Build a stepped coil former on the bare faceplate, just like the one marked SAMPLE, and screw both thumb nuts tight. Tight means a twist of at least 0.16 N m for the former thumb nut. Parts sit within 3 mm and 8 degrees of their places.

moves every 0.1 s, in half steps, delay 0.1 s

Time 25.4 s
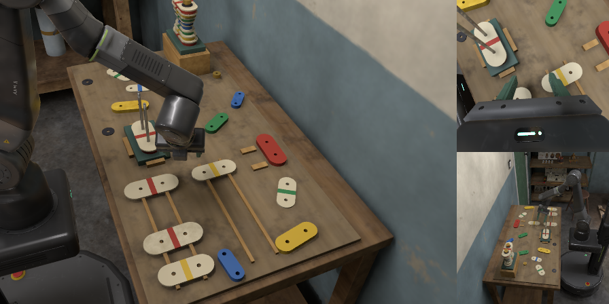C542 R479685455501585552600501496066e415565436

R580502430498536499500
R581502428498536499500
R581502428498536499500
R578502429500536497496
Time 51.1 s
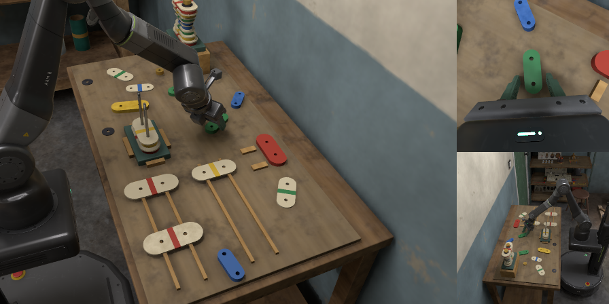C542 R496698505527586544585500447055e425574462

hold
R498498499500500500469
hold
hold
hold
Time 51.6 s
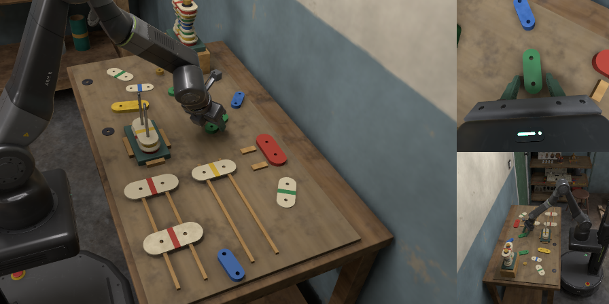C542 R496699505527586544585500447047e426574462

hold
hold
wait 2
R492472497500496500500
R483444492500492500500
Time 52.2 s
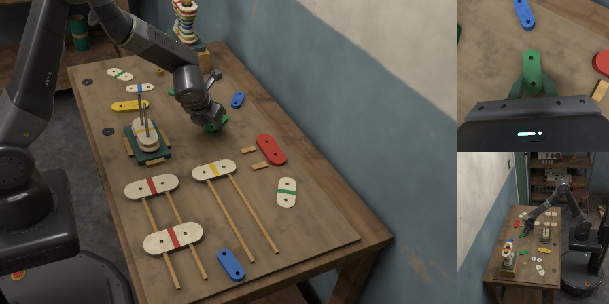C542 R496699505527586544585500447037e426574462

R464430481500480500500
R447432470500468500500
R440434467500464500500
R436436465500462500500
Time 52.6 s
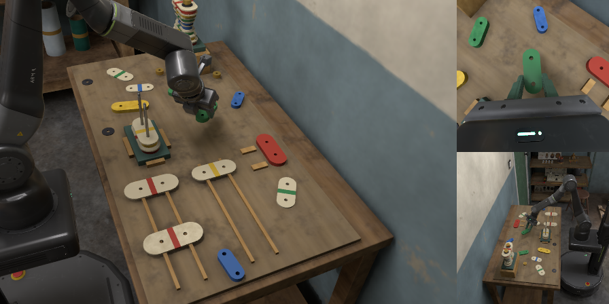C542 R487684501519586548593500463037e415567454

R435436466500462500500
R435434466499462502500
R435436466499462502500
R438436466502462501500
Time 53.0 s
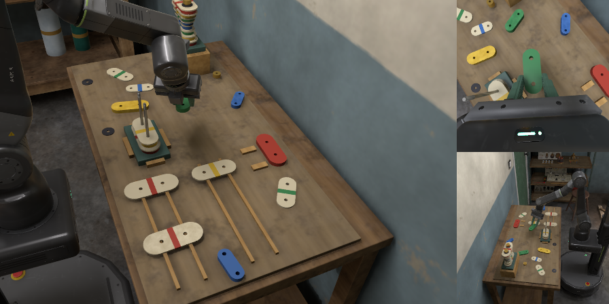C542 R473670493505586551600499491037e401562445

R438436466502462501500
R438438466499462502500
R437442468499462502500
R440450470499464502500
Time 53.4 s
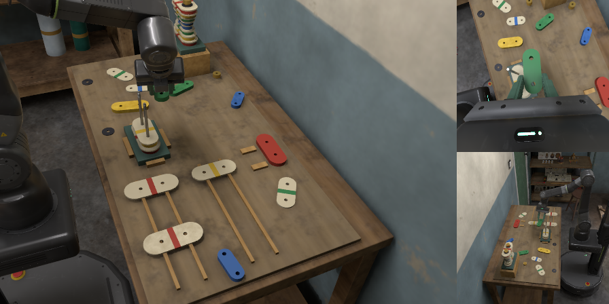C542 R460656485491586550598499519037e388559438

R452480474500470500500
R466514482502478501500
R482530491500488503500
R494528498
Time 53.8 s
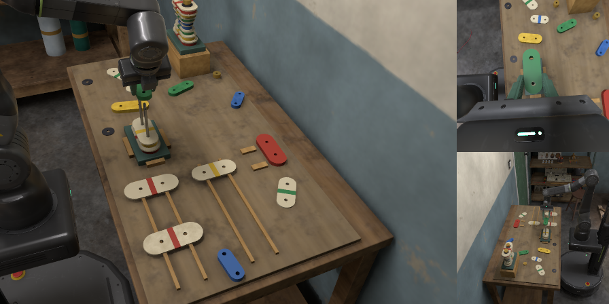C542 R451654481481586548593500538037e382558435

R498516499
hold
hold
hold
hold
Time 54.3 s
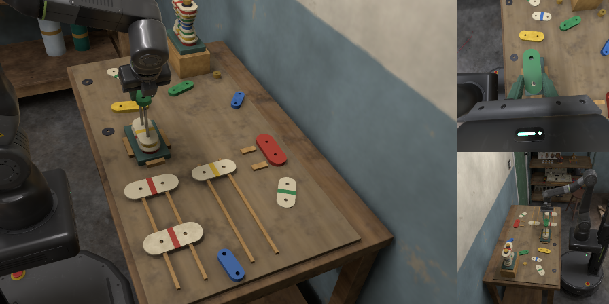C542 R450657480480586548592500539037e384559436

hold
R502500501
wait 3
R499502502
R499504502
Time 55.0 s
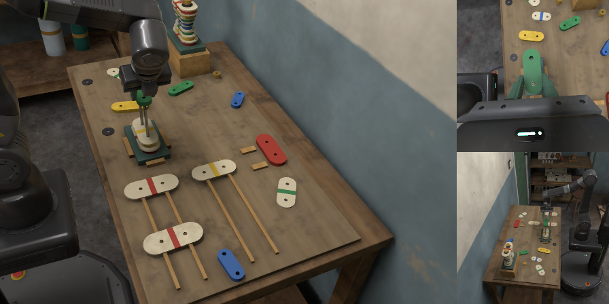C542 R451657480480586548592500539037e384559436

R498508499
R498514499
R500520500
R500524500
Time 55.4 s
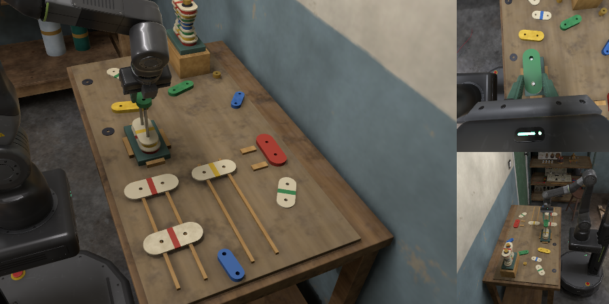C542 R450659481480586548592500539037e385559436

R498534499
R498548499
R500562500
R500572500
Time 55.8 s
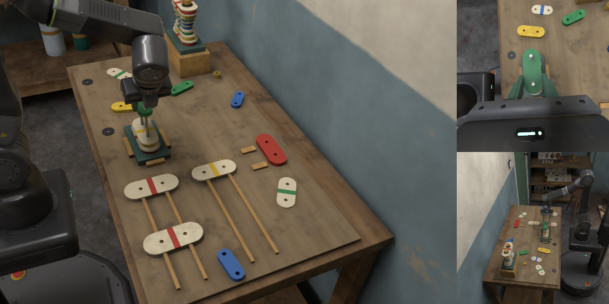C542 R450667481480586548592500539037e390559438

R500566500
R498556499
R498540499
R498526499
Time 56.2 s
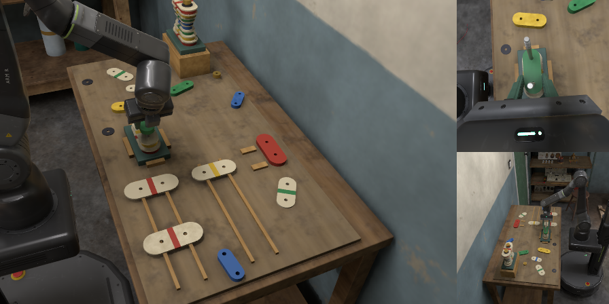C542 R450682481480586548592500539037e401561442

R500514500
R500508500500500500513
hold
R498500499
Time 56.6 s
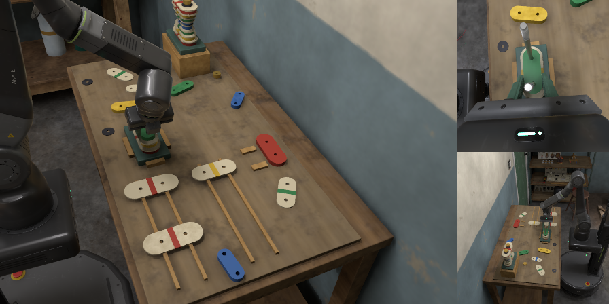C542 R451686481480586548592500539037e405562444

hold
hold
hold
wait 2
R504474495
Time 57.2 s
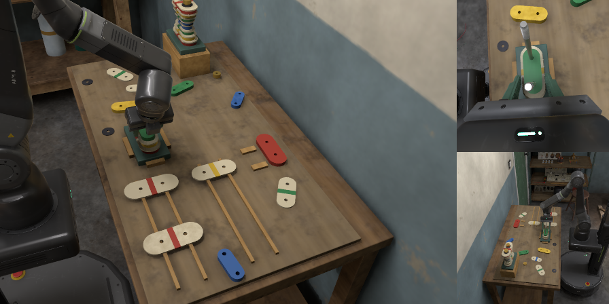C542 R450686481480586548592500539050e405562444

R512454484500502500500
R531470458500508500500
R554500435500514500500
R568514426500516500500
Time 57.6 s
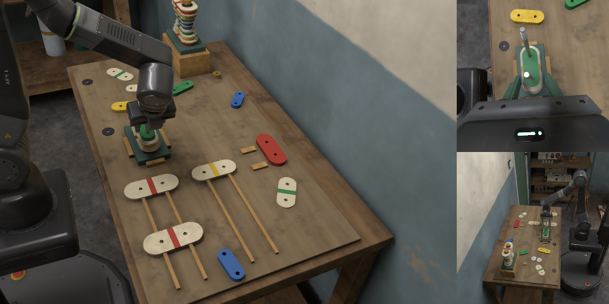C542 R454680476481586548593500536050e402561441

R573520430500516500500
R578520436498516499500
R584518441498516499500
R588514446498516499500
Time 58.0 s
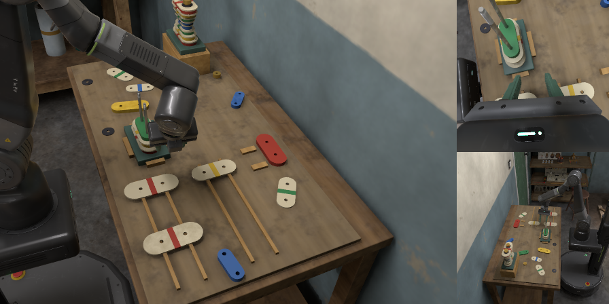C542 R470684461487586550597500524050e414565437

R590512453500518500500
R594510458500518500500
R596508462498518499503
R598506469500518497500
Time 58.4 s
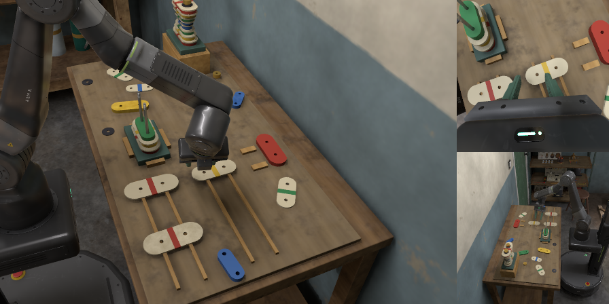C542 R488687451492585551599501513050e429571433

R599504471500518497500
R599504474498516499500
R601502475500516500500
R601502475501518498500
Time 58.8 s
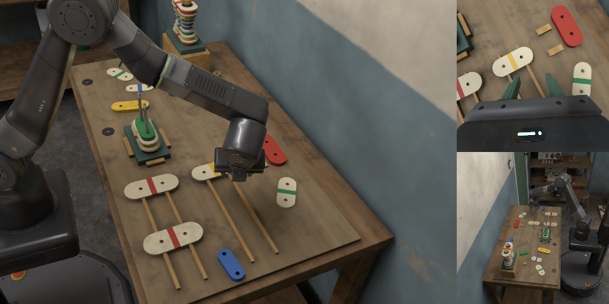C542 R513688444500586551600501499053e442579430

R595502476500518497500
R586502479500516497500
R573504482501512498500
R550512487500508500500
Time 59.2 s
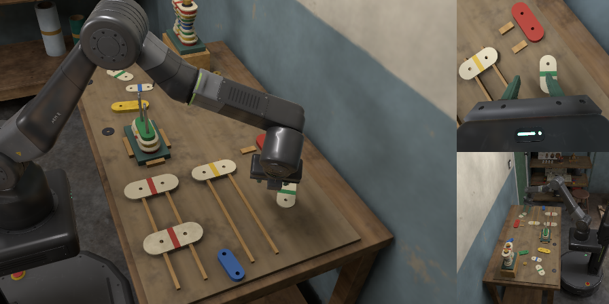C542 R535689438507586551599500486053e453589428

R526518495498506499500
R510512500
hold
hold
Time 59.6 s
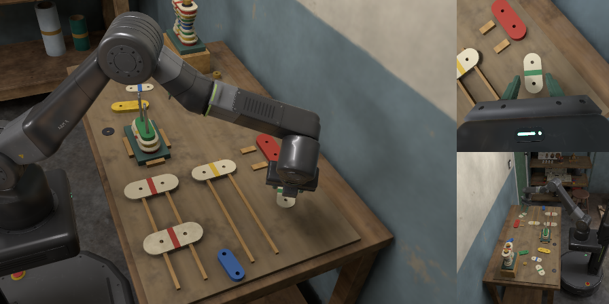C542 R542692436509586551598500482053e458595427

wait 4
R496498502
hold
R496496502
hold
hold
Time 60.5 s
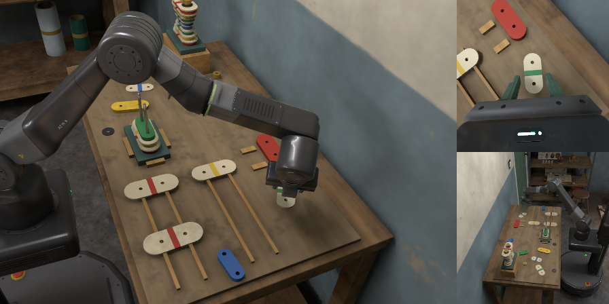C542 R542692437509586550598500482053e458594427

R497512500
R499526502
R499528502
R499522502
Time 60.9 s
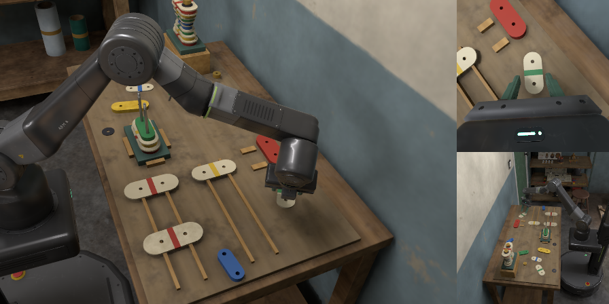C542 R542695437509586551598500482053e459596427

R497516500
R497510500
R497506500
R499504502
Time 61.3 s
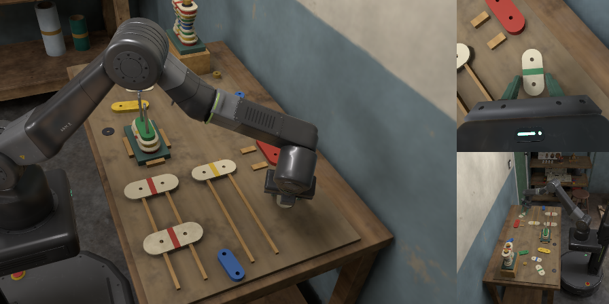C542 R542699437509586551598500482053e460597427

hold
hold
R497498500500500500479
hold
hold
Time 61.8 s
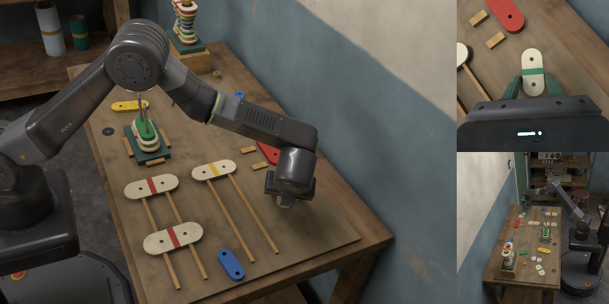C542 R542700437509586551598500482053e461598427

hold
hold
hold
R495472504
R488444506500498500500
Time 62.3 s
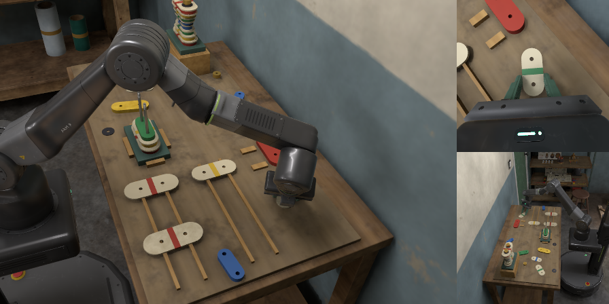C542 R542700437509586551598500482045e461598427

R465430516500494500500
R441434528500490500500
R421444539500486500500
R412458544500484500500
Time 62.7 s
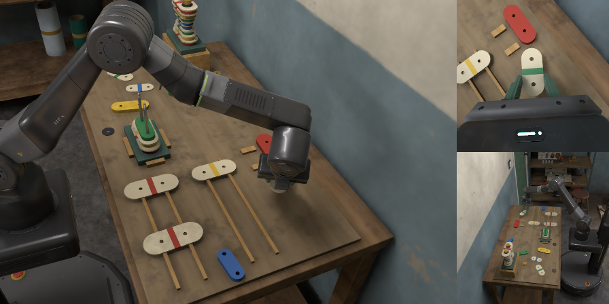C542 R535687440507586551599500486045e452588429

R409464545500482500500
R409464545502482501500
R409462545502482501500
R409462545500484500500
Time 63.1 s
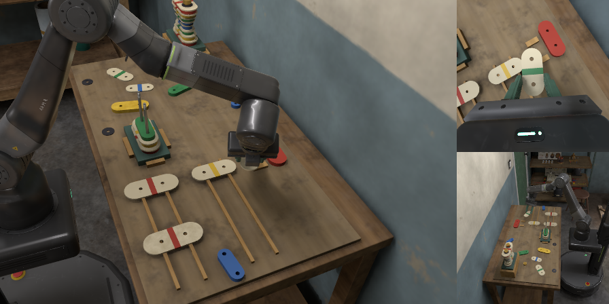C542 R516679449501586552600499498045e438577433

R408464546499484502500
R409464545499482502500
R409464545502482501500
R409464545502484501500
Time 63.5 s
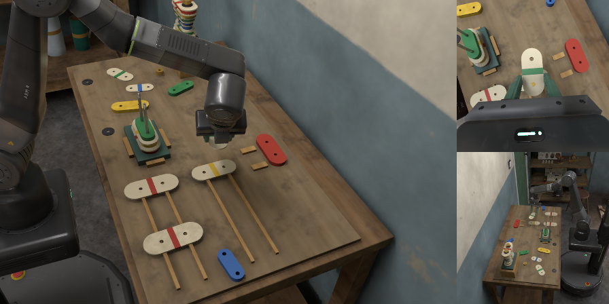C542 R496671459495586551599500511045e422568437

R410462543500484500500
R410462543500484500500
R408464543502484501500
R410464543502482501500
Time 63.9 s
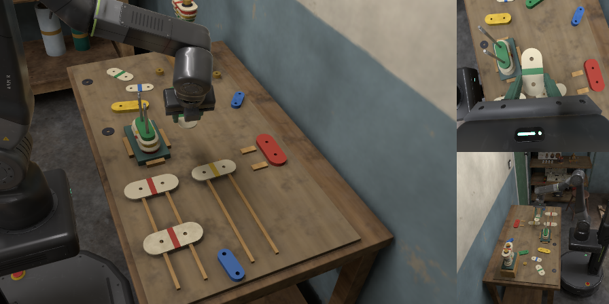C542 R476663468489586550597499523045e404562438

R413464543500482500500
R417468541499484502500
R430482533500488503500
R449500524502490501500
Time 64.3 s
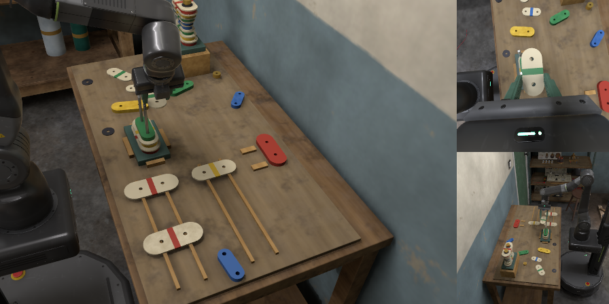C542 R457656478482586548594500535045e387559436

R472514514
R491520506
R498514499
R501504498
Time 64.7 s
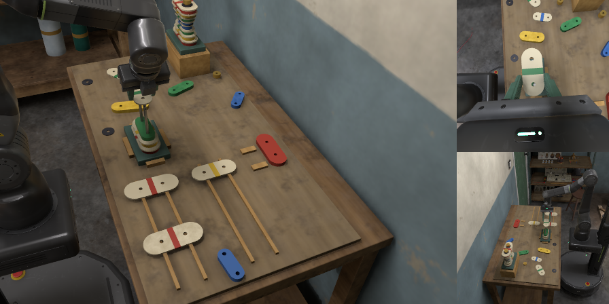C542 R450658481480586547592500539045e384559436

hold
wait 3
R501500498
hold
R500500500
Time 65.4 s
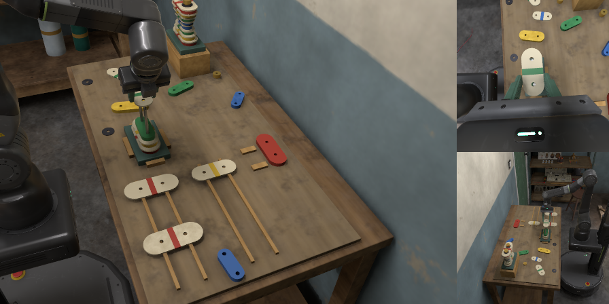C542 R450658481480586548592500539045e384559436

hold
R500500500
hold
R500502500
R500504500
R500510500500498500500
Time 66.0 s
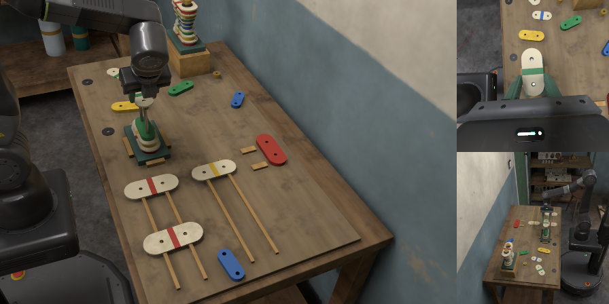C542 R450659481480586548592500539045e385559436

R500516500
R500524500
R498532499
R498548499
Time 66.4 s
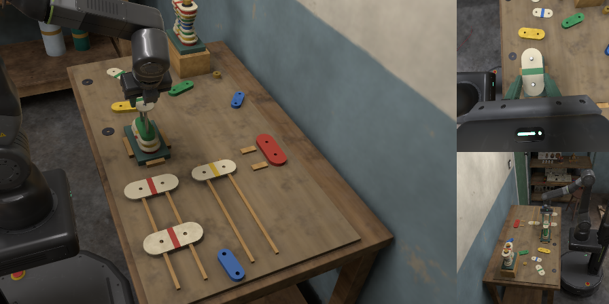C542 R450663481479586547592500540045e387559437

R500562500
R500570500
R500566500
R498552499
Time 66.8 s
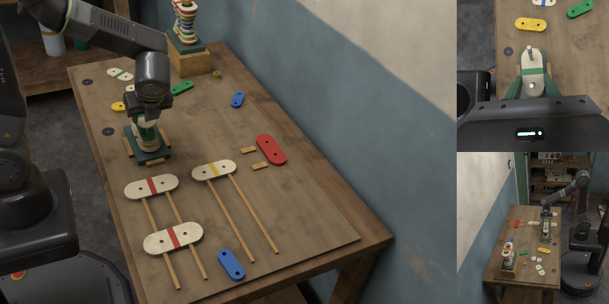C542 R450677481479586547592500540045e396560441

R498534499
R498518499
R500508500500500500513
R500502500
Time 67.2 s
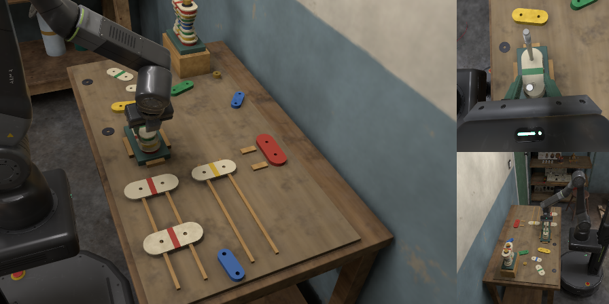C542 R450684481479586547592500540045e403562443

hold
hold
hold
hold
R498472499
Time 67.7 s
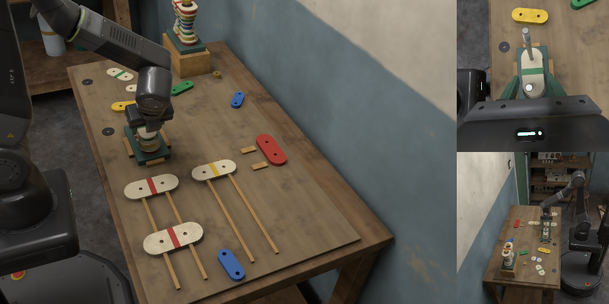C542 R450684481479586547592500540058e403562443

R498442499
R497416500
R502404504500502500500
R520406517500506500500
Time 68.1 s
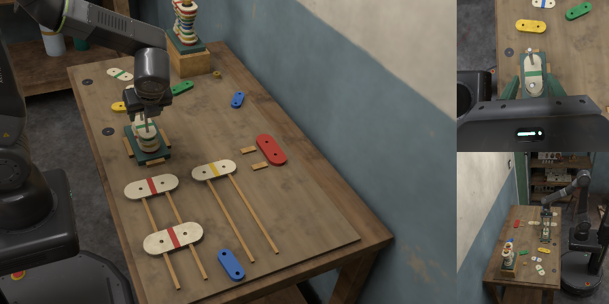C542 R451670481480586547592500540058e394560440

R538424533500512500500
R560470550500518500500
R573512562500522500497
R578534569502522501500
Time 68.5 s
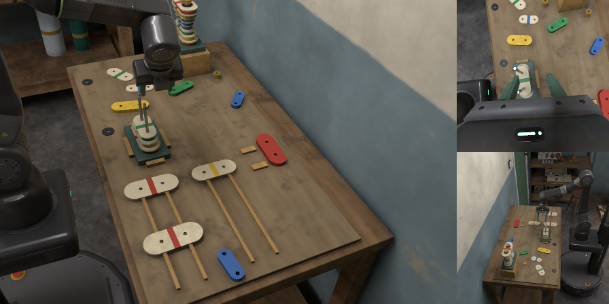C542 R460659489485586549596500530058e390559439

R577540567503524500500
R576542565501524498500
R576542565500524497500
R576542565501524498497
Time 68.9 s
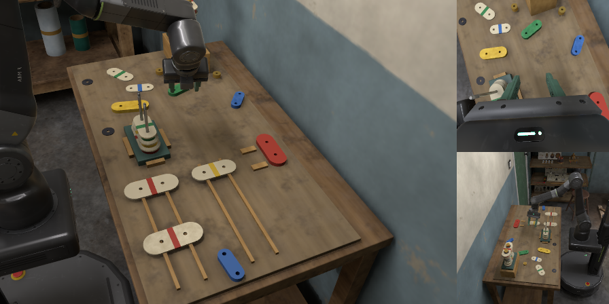C542 R477667504493586551599500513055e406563448

R576542565501524498496
R576542565501524498500
R576542565501524498500
R575542564501524498500
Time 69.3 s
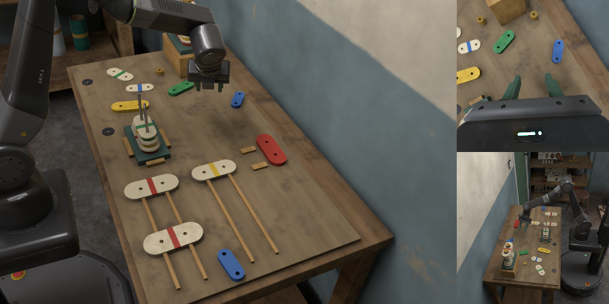C542 R494677519502586551600500495051e420571459

R573540562501524498500
R567536558501522498497
R557534548498518499500
R537532530498512499500
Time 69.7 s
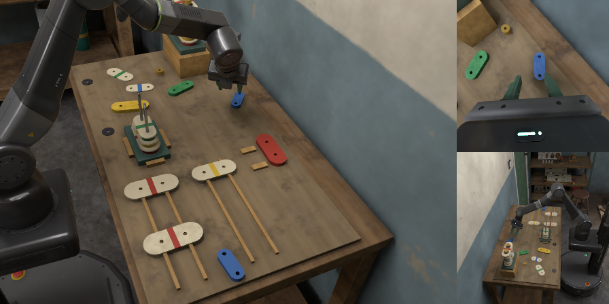C542 R510685532511586550598500479048e432580470

R519530514501506498500
R506518505
hold
hold
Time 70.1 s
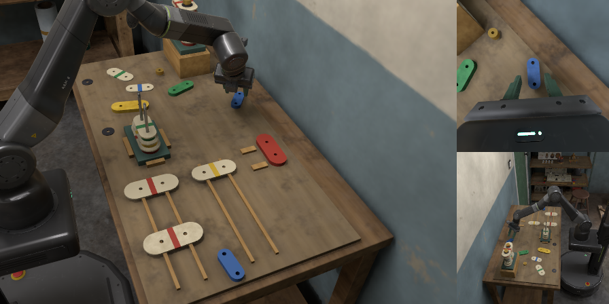C542 R514690536513586550597500475048e436586475

R500498497
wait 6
R497498498
hold
hold
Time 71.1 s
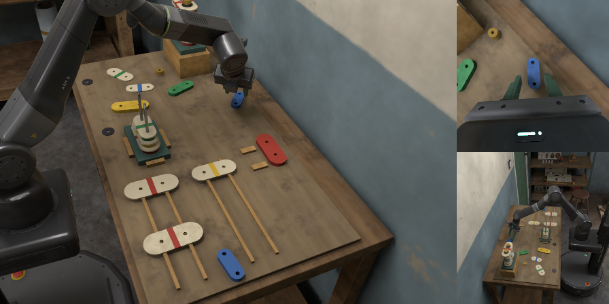C542 R513690536513586550597500475048e436586475

hold
R500516497
R501532496
R500536497
R498530499
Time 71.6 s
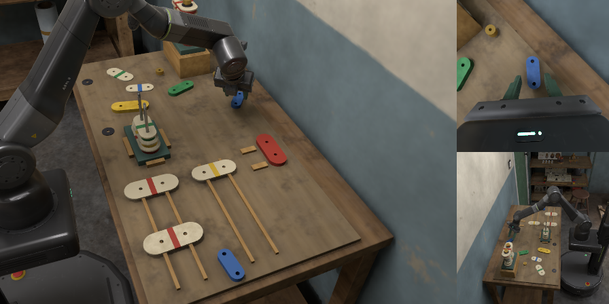C542 R514694536513586550597500475048e438587476

R498518499
R498508499
hold
R498500499
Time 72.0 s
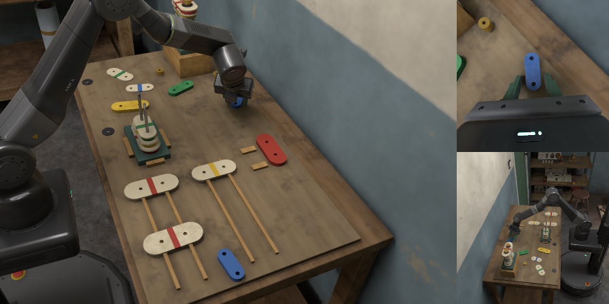C542 R514699536513586550597500475048e439589477

R500500497500500500470
hold
R498498499
hold
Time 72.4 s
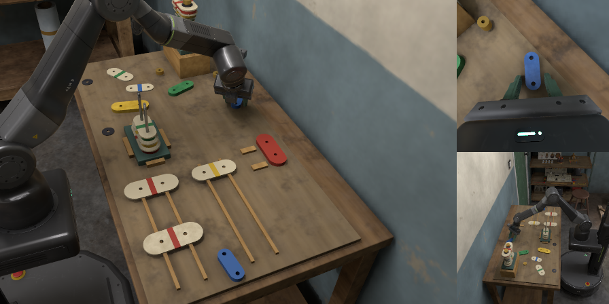C542 R514699535513586550597500475044e440589477

hold
hold
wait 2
R495472494
R484448485500496500500
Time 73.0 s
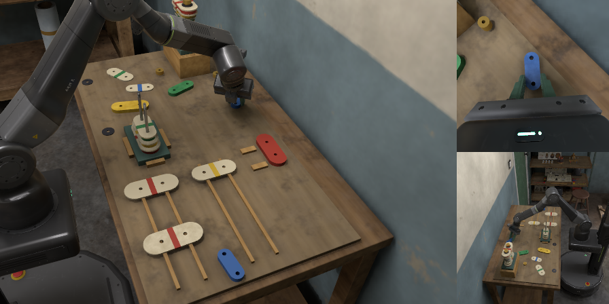C542 R514699536513586550597500475031e440589477

R461440466500488500500
R438448446500482500500
R427450438500478500500
R425452436500478500500
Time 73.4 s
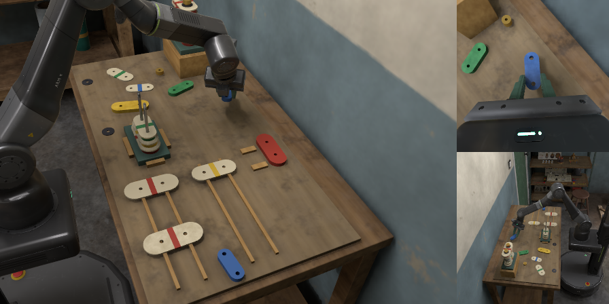C542 R504687527509586551599499484031e432580470

R426454435500478500500
R424454435499476502500
R424454435499476502500
R424454435499476502500
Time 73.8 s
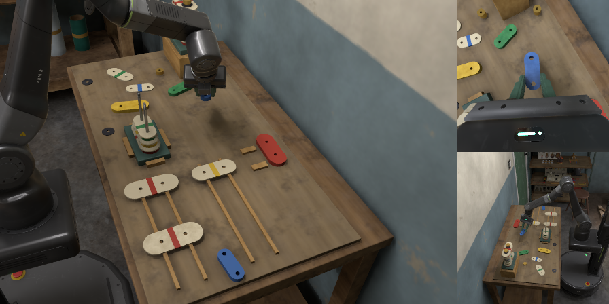C542 R490678514501586552600499499031e419570458

R424452435500476503500
R424452435500478503500
R424454435500478500500
R424454435500476500500
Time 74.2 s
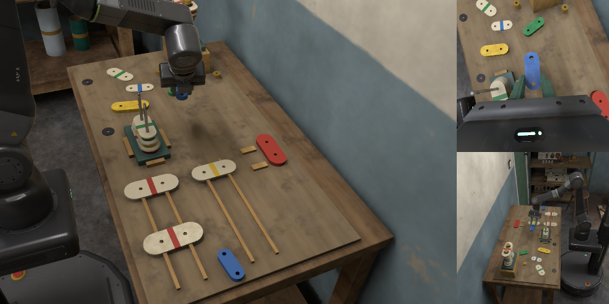C542 R471666498491586551598500518031e405563447

R425454436499476502500
R428458439499478502500
R438466449499482502500
R451478458499484502500
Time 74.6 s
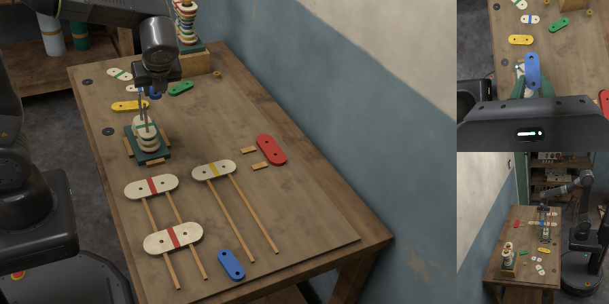C542 R456657485483586549594499534031e389559438

R471498476
R488514489500496500500
R497514498
hold
